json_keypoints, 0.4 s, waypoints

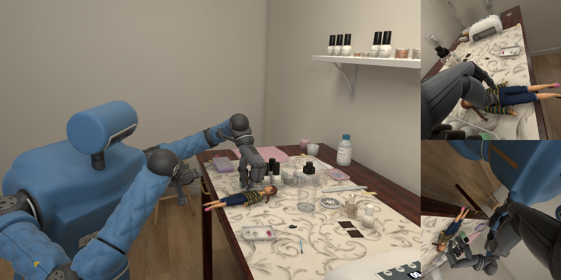R 494 146 144, 17 96 -23, -89 5 -45, 3, tips 18 32 107, 25 61 109, 6 44 75, -13 40 67. L 556 345 56, -7 -20 -98, -97 25 2, 3, tips 17 -33 123, 25 -60 124, 6 -44 75, -13 -40 67. Camera 1024 -525 502, -56 78 -28, 82 58 -1
{"right": {"points": [473.2, 31.7, 171.6, 504.6, 145.8, 148.9, 483.7, 147.1, 138.3], "thumb": [17.6, 32.1, 107.3], "index": [25.2, 60.5, 109.2], "middle": [5.6, 43.6, 75.0], "ring": [-13.1, 39.8, 66.7]}, "left": {"points": [564.7, 368.9, 173.2, 545.1, 348.0, 56.1, 567.1, 342.3, 55.6], "thumb": [16.9, -32.7, 123.5], "index": [24.7, -60.1, 124.5], "middle": [5.6, -43.8, 74.9], "ring": [-13.1, -39.9, 67.0]}}

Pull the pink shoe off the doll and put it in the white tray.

{"right": {"points": [468.0, 73.9, 172.6, 499.1, 175.3, 115.2, 475.7, 178.0, 112.3], "thumb": [17.5, 32.1, 107.3], "index": [25.1, 61.2, 108.7], "middle": [5.6, 43.6, 74.9], "ring": [-13.2, 39.8, 66.8]}, "left": {"points": [564.6, 368.6, 173.4, 545.0, 347.7, 56.4, 567.0, 342.0, 55.9], "thumb": [16.4, -32.2, 123.0], "index": [25.0, -60.3, 124.5], "middle": [5.6, -43.8, 75.0], "ring": [-13.1, -39.9, 67.1]}}
